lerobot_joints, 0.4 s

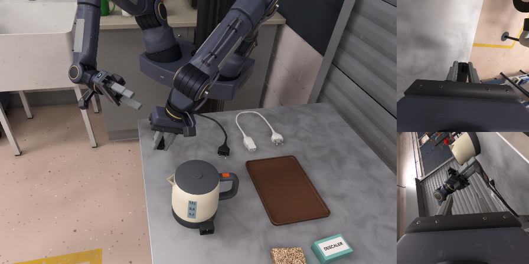R joints -11 56 -11 91 94 74 148, 542 63 147, 14 99 -1, -42 5 -91, 49. L joints 7 43 7 78 -7 50 43, 599 191 73, 17 -31 -93, 65 -67 35, 22. Torso joints 504. Camera 1094 533 648, -69 -32 -66, -46 89 5
{"right_j1.pos": -10.5, "right_j2.pos": 55.7, "right_j3.pos": -11.2, "right_j4.pos": 91.3, "right_j5.pos": 93.7, "right_j6.pos": 74.0, "right_j7.pos": 148.2, "right_grip.pos": 44, "left_j1.pos": 7.2, "left_j2.pos": 42.6, "left_j3.pos": 6.5, "left_j4.pos": 77.6, "left_j5.pos": -7.2, "left_j6.pos": 50.0, "left_j7.pos": 42.7, "left_grip.pos": 20, "t1.pos": 504.0}

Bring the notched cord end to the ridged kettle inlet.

{"right_j1.pos": -10.5, "right_j2.pos": 55.7, "right_j3.pos": -11.2, "right_j4.pos": 91.3, "right_j5.pos": 93.7, "right_j6.pos": 74.0, "right_j7.pos": 148.2, "right_grip.pos": 44, "left_j1.pos": 29.4, "left_j2.pos": 39.3, "left_j3.pos": 26.6, "left_j4.pos": 89.9, "left_j5.pos": 9.9, "left_j6.pos": 35.6, "left_j7.pos": 25.0, "left_grip.pos": 0, "t1.pos": 504.0}
